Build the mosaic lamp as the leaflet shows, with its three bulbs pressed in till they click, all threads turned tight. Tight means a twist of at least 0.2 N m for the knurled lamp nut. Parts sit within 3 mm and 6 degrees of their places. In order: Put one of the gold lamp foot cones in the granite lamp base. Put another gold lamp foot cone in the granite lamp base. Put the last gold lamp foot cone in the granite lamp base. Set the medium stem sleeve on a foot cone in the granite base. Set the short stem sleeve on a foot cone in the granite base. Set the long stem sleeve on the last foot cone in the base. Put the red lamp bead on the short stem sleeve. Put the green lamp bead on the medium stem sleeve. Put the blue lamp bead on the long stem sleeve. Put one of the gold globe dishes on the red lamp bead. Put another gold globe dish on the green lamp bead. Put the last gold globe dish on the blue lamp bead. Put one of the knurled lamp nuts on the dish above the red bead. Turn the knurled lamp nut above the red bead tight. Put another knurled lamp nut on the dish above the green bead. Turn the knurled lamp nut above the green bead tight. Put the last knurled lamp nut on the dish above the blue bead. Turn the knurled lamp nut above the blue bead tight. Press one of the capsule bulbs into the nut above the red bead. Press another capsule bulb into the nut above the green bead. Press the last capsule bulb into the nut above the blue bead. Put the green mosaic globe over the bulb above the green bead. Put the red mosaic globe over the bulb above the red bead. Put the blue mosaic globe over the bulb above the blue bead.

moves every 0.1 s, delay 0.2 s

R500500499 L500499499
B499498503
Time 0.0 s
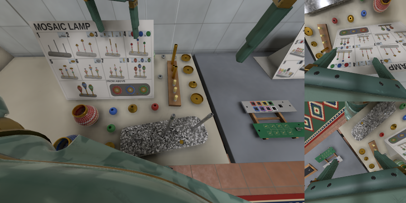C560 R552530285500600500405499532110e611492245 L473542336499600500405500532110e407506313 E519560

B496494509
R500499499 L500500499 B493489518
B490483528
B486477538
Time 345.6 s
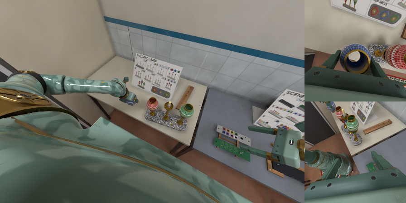C556 R597609280451573548570500571094e628546184 L467641350517593532588500452083e393563313 E528556

L537462479500525500500
L541465480500525500500
L545470481499524500500
L548475482499522500500
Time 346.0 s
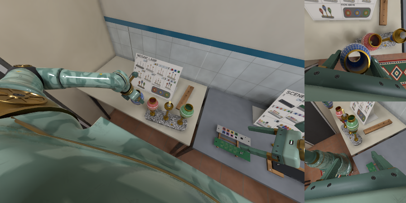C556 R597609280451573548570500571094e628546184 L482624341527593524565501424083e397562317 E528556

L548480484500519499500
L546484485500515499500
L538488487500511499500
L528492490500507500500
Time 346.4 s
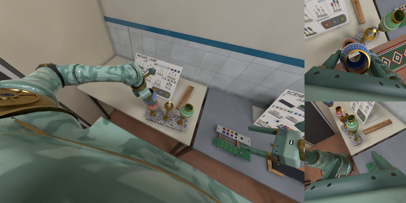C556 R597609280451573548570500571094e628546184 L502615333533593514539500408083e413568326 E528556

L514496494
L505498498500501499500
hold
L499499500
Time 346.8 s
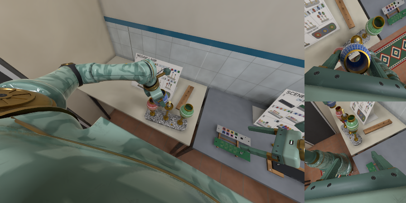C556 R597609280451573548570500571094e628546184 L511612330534593511531500405082e421570329 E528556

hold
hold
L512501504
L525503508
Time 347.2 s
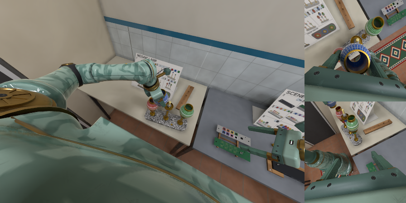C556 R597609280451573548570500571094e628546184 L512612330534593511530500405082e421570329 E528556

L534506510
L535509511
L524519507e523516496
L510528503
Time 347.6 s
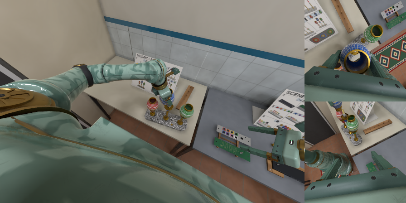C556 R597609280451573548570500571094e628546184 L524615334534593511530500405082e433573331 E528556

L501528500
L499523500
L499517500
L500511499
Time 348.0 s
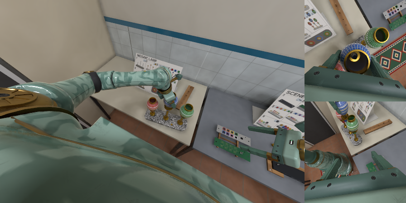C556 R597609280451573548570500571094e629546184 L527626335534593511530500405082e436579327 E528556

L500506499
hold
L499501500
hold
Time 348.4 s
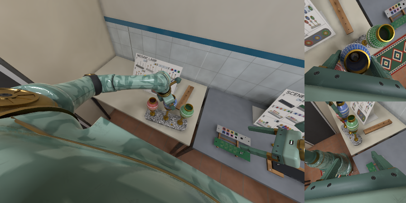C556 R597609280451573548570500571094e629546185 L527629335535593512530500405082e436581327 E528556

L499502500499500501512
hold
L500501500500500500500
hold
